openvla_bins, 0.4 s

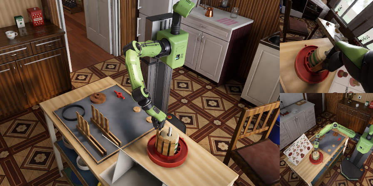R 100 189 1334, -1 87 49, 93 19 -31, 0, tips 15 35 124, 16 55 126, 6 45 63, -10 43 56. Base. Camera 1093, 3 -80 -59

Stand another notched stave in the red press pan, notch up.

127 133 126 119 125 128 0 128 128 128 128 128 128 128 128 128 128 128 128 128 128 128
